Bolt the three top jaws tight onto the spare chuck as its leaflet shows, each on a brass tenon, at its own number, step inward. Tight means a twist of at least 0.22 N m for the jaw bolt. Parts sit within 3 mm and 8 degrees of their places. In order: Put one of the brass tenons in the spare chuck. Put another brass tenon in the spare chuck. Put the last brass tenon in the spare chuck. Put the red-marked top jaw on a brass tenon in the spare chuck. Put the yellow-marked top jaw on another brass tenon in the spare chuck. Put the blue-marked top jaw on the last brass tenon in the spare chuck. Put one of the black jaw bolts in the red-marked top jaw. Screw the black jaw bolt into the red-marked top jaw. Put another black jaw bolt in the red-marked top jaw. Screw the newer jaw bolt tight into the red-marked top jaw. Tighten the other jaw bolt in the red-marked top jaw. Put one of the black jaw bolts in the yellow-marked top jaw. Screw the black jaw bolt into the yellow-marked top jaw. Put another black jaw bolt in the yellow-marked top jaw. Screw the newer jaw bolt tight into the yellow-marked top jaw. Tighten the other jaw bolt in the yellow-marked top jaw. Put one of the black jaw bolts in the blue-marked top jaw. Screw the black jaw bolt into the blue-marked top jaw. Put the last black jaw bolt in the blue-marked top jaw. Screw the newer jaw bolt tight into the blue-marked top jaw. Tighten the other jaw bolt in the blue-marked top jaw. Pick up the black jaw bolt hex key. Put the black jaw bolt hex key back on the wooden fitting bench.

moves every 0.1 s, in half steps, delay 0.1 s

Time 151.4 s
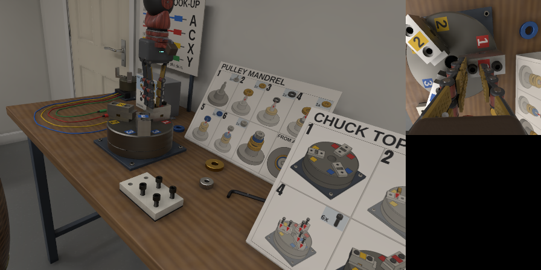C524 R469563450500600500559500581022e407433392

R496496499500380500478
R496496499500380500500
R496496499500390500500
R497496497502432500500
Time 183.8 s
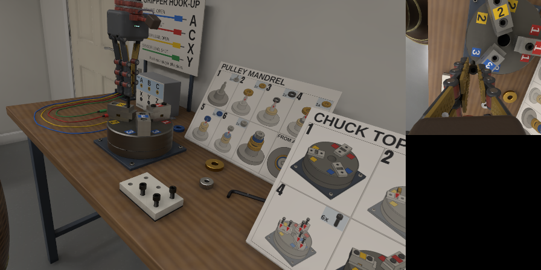C524 R455547424500600499546501589014e388418371

R447502574501408502500
R450502570501412502500
R457506560501422502500
R464510545502436500500
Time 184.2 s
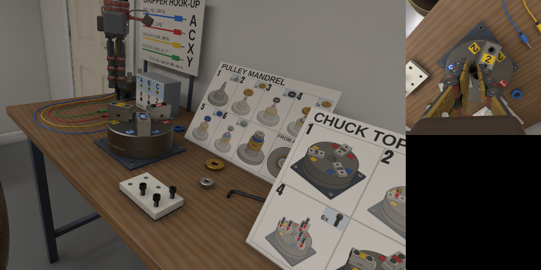C524 R444548439501600499480501598014e386419376

R478514530504456501500
R488514514502472500500
R495508503502486500500
hold
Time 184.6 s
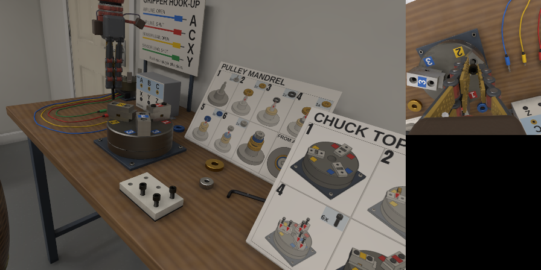C524 R439551447501600500446501584014e386420380

hold
R500498498
R502502500
R504506501
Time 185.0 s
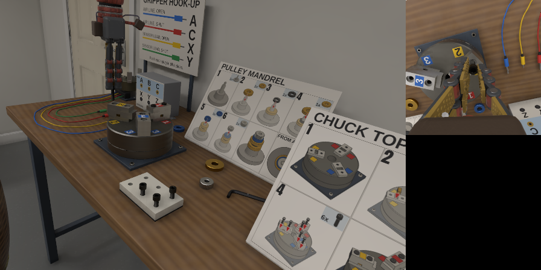C524 R439552447501600500445500583014e386421381

R504506501
R504506501
R502506500500500500500
R500506500
